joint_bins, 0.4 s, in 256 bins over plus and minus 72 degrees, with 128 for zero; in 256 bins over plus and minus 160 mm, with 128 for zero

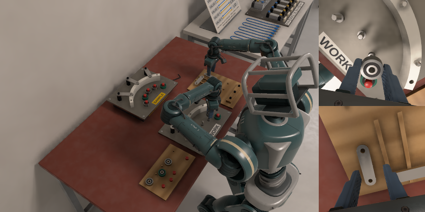R joints 105 39 -122 63 -68 76 10, 581 -335 51, 0 0 -100, -14 99 0, 38. L joints 99 5 -98 99 -82 81 -36, 365 -61 63, 0 0 -100, 78 -62 0, 35. Torso joints 382. Base. Camera -215 813 1239, 51 -45 -74, -69 -72 -3

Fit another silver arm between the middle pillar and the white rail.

124 128 128 124 128 126 126 89 128 128 128 128 128 128 128 0 128 128 128 128
